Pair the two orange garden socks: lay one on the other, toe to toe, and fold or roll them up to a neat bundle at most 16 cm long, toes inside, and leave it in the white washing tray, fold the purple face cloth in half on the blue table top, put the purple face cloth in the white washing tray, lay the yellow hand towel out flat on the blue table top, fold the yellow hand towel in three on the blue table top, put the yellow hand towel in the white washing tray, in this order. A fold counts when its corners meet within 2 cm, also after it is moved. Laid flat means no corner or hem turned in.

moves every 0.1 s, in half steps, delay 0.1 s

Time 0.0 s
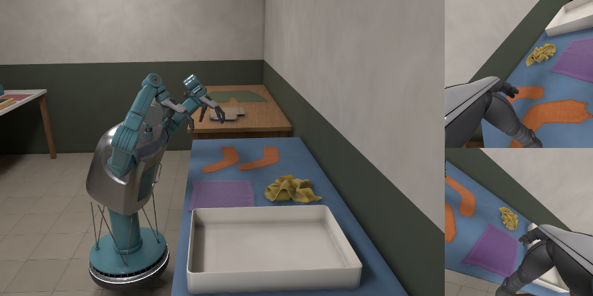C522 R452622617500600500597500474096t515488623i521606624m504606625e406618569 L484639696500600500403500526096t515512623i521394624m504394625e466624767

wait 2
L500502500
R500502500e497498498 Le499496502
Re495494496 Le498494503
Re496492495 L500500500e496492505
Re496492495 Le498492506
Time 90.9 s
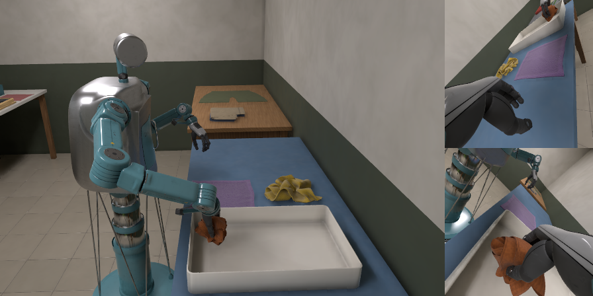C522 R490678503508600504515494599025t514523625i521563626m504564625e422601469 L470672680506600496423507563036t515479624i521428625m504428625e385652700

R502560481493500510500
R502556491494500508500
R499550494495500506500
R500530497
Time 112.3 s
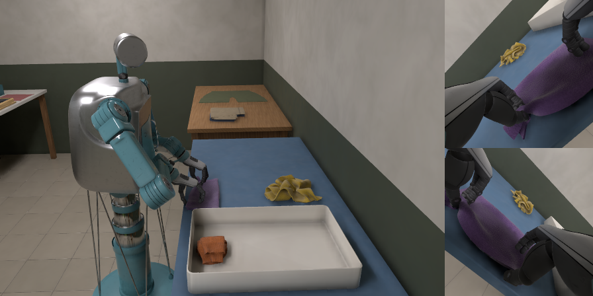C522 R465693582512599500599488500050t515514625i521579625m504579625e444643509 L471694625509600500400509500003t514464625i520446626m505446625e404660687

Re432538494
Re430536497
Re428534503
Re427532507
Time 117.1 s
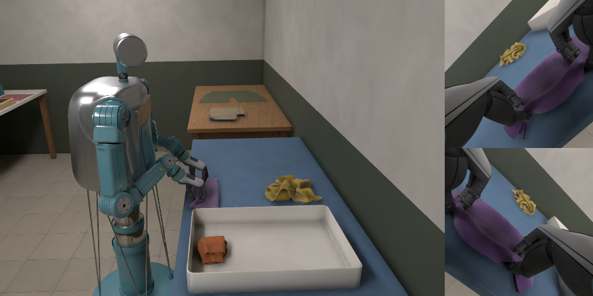C522 R471695586510599501599490499012t515530625i521557625m504556626e404662524 L471694625509600500400509500003t514464625i520446626m505446625e404660688

R513466500499500504500t501517495i499489497m500496497 L513466500502500501500
R519450502t501519494i499488496m500495498 L516454499500500503500e530502490
R518450503499498502500 L514456498e530500490
R512468501499498502500 L508474499
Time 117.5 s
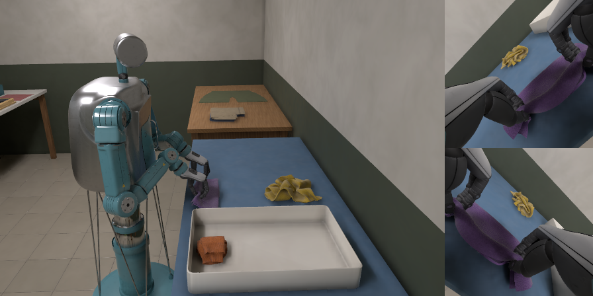C522 R474687586508600500600492500004t515535624i521553625m504554625e407663526 L474687625507600500400507500003t514464625i520446626m505446625e408660686

hold
R500498500m501495498 L500500500
hold
R500500500499502502500
R503496500500502500500 L503496500503498500500
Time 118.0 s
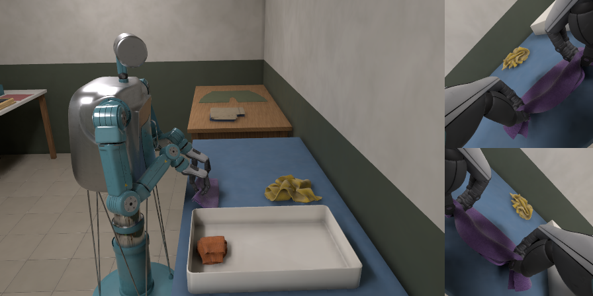C522 R475685586508600500600492501004t515535624i521553625m505554625e409663527 L474685625507600499400507500003t514464625i520446626m505446625e410660686

R518480499500502497500 L518480499502498497500
R536458499499500492500i499490496 L537458498502498491500
R554438498498500489500 L556438499502496487500
R568426496498500486500 L566426499502496484500
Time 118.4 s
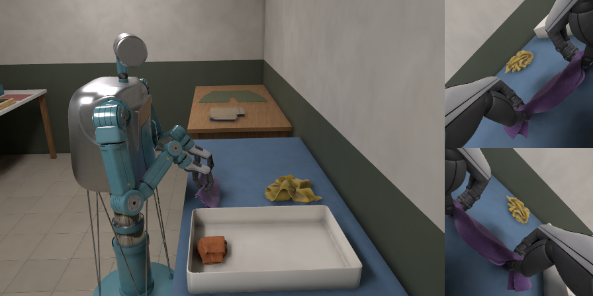C522 R480678585511599501599489501004t515535624i521553625m505554625e412663528 L480678625511599500401511500003t514464625i520446626m505446625e413660684

R574422495499500484500t502517495e570486513 L573422500502496484500e568488479
R578424496500498483500i500489496 L577424498502498484500
R584430498499498482500e578472499 L583430500500498483500
R588438499499500482500m500494497e583466493 L587438501500498483500
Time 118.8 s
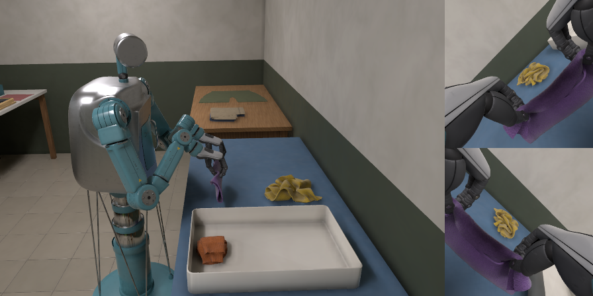C522 R497662585523597501597477502004t515535625i521554626m505555626e426660531 L496662625523597501403523498003t514464625i520446626m505446626e427657679

R594446498500500483500t501517494i499488495m500493497e571466496 L592446501502498481500
R597452501500500483500e556468505 L596452499502500481500
R598456503500500483500e558462499 L599456502499500482500
R599462505500500483500e562456491 L600462503499500482500
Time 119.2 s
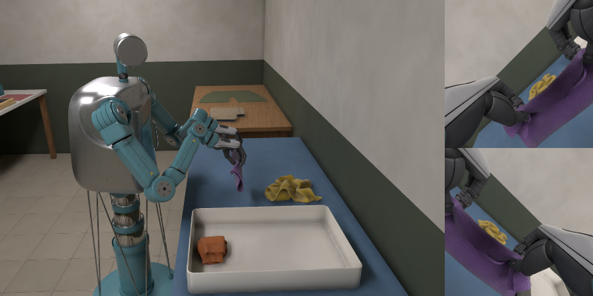C522 R518650584535594500594465502004t516536625i522553626m504555626e442652531 L517650625535594501406535498003t514464625i520446626m505446626e439652676

R603466503500500480500e554460498 L603464503502500481500
R600466503502500481500e544464505 L599466502502500481500
R583472503501500486500e540460500 L584470501499500484500i500512495e539466495
R563478503500500487500e534464495 L564478501500500487500e536464509
